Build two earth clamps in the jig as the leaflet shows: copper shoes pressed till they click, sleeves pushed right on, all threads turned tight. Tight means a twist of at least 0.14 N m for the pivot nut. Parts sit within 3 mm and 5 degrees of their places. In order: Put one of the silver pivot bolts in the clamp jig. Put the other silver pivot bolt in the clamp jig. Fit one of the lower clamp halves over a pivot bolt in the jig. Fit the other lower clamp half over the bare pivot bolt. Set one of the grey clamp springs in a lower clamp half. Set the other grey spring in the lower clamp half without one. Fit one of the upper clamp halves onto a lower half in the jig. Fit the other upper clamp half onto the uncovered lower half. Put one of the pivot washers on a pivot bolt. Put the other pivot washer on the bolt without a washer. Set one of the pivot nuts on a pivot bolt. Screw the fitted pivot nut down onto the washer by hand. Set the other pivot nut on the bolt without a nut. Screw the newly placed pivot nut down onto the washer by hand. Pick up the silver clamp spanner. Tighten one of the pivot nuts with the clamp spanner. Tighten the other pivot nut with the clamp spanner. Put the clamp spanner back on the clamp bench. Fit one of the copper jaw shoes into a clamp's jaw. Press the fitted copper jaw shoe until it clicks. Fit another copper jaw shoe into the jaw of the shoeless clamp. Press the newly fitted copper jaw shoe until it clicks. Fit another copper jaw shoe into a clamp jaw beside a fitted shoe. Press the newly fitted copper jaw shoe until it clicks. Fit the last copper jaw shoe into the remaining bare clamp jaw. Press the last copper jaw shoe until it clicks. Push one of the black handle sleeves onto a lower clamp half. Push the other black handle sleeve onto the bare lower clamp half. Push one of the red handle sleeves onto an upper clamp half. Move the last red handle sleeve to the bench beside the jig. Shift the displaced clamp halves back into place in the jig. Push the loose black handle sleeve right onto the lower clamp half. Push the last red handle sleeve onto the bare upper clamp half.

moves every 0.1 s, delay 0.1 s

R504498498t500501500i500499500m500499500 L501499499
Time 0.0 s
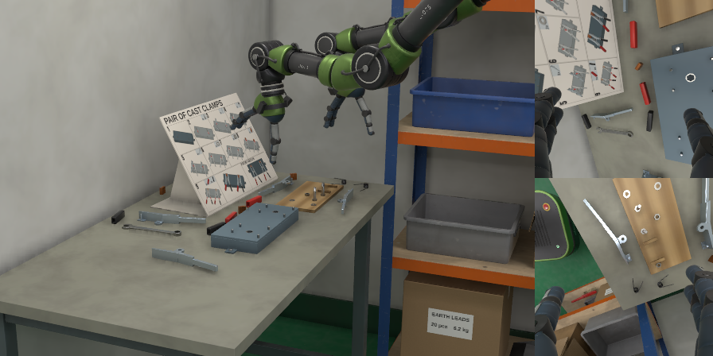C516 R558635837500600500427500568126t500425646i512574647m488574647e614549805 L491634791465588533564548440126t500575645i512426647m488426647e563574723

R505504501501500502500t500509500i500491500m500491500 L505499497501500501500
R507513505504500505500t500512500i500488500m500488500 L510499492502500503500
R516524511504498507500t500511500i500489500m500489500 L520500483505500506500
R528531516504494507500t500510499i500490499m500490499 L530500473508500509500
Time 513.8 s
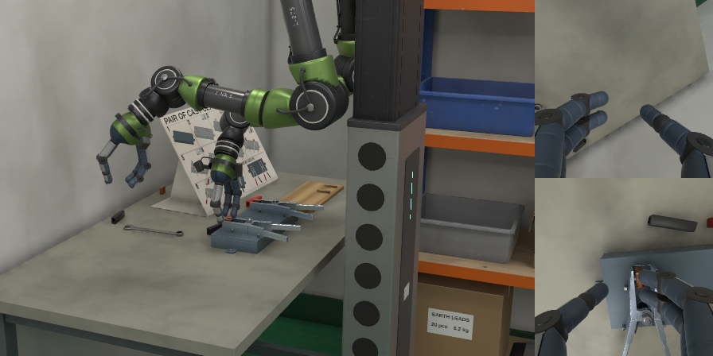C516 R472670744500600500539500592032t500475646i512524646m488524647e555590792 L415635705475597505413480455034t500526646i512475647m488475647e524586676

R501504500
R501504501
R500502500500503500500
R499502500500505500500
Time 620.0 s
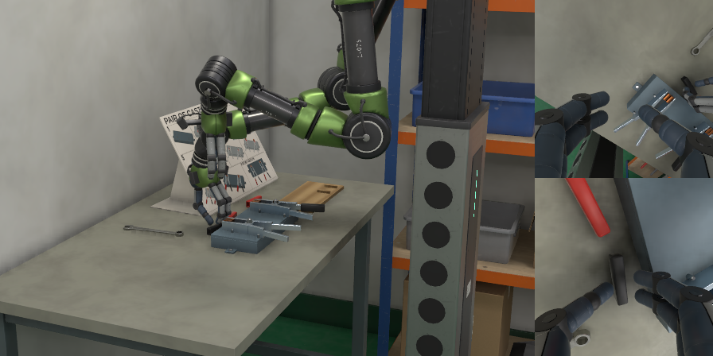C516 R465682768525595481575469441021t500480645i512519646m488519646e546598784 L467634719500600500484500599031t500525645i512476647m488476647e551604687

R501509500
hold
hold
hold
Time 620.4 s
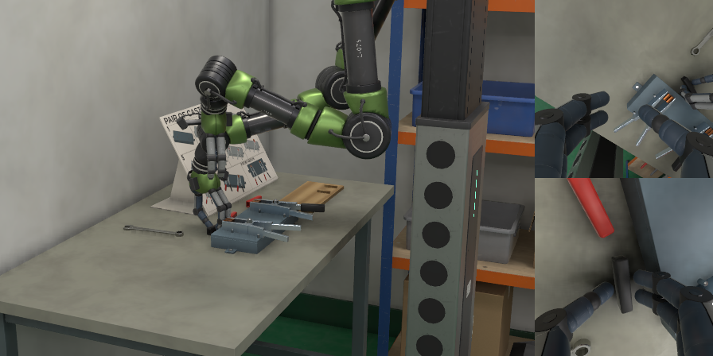C516 R465684768524595481575469441021t500480645i512519646m488519646e545597783 L467634719500600500484500599031t500525645i512476647m488476647e551604687

Rt500504500i500496500m500496500
hold
Rt500505500i500495500m500495500
Rt500505500i500495500m500495500
Rt500505500i500495500m500495500
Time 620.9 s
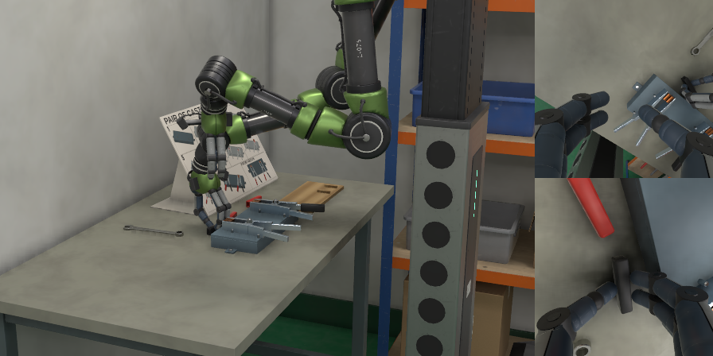C516 R465684768524595481575469441013t500485646i512515647m488515647e545598783 L467634719500600500484500599031t500525645i512476647m488476647e551604687

Rt500503499i500498499m500498499
Rt500511494i500492496m500492496
Rt500518490i500486493m500486493
Rt500520489i500485493m500485493
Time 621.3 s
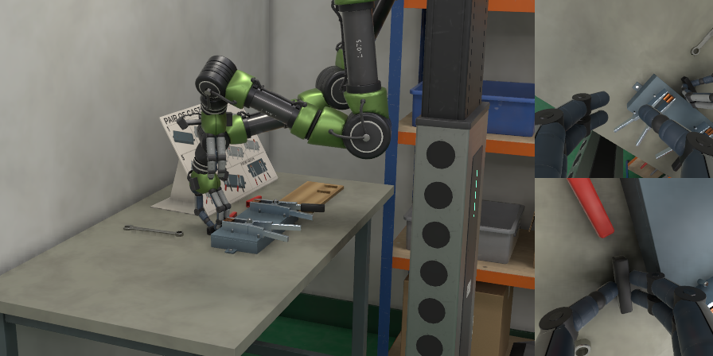C516 R465684768524595481575469441009t500487644i512513646m488513646e545598783 L467634719500600500484500599031t500525645i512476647m488476647e551604687

R501497500t500519491
R501493500
R501487500
R501483500
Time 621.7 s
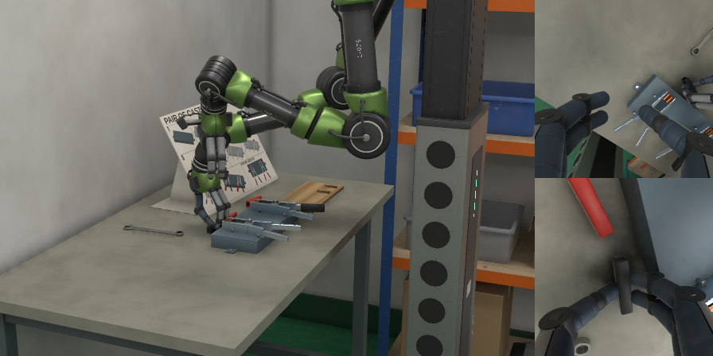C516 R465682768524595481575469441009t500487644i512513646m488513646e546598784 L467634719500600500484500599031t500525645i512476647m488476647e551604687

R501482500
R501484500499499500500
R501489501
hold
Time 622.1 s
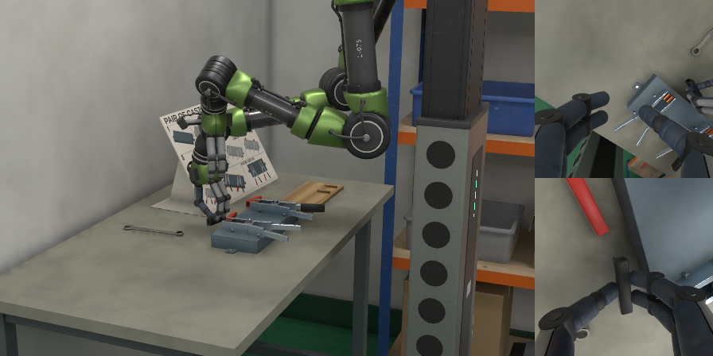C516 R465677768524595481575469442009t500487644i512513646m488513646e547599784 L467634719500600500484500599031t500525645i512476647m488476647e551604687

R501498501500500500500
hold
hold
R511488496501505500500
R523476491502511501500
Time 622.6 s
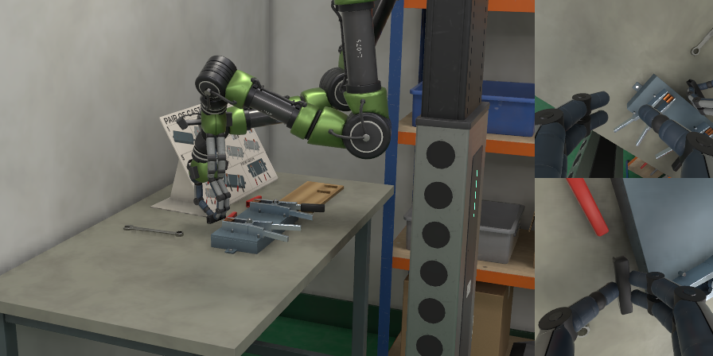C516 R466675767524595481573469440009t500487644i512513646m488513646e548599784 L467634719500600500484500599031t500525645i512476647m488476647e551604687

R542466484504519501500
R558463478504526502500
R570473474503532502500
R576485473502535502500
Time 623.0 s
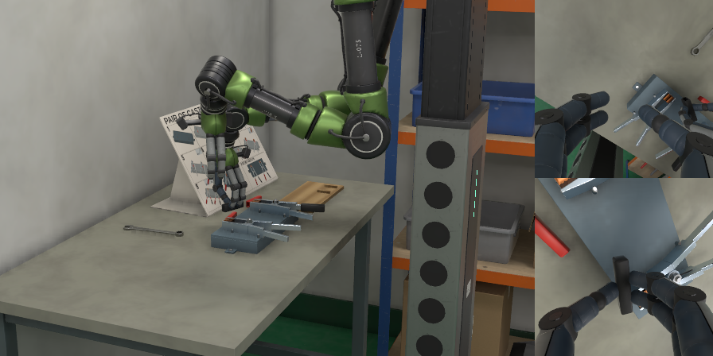C516 R482665761516596479556473422009t500487644i512513646m488513646e565604785 L467634719500600500484500599031t500525645i512476647m488476647e551604687

R577496472501537502500
R577500472500537501500
R577503472499537501500
R576505473499536500500
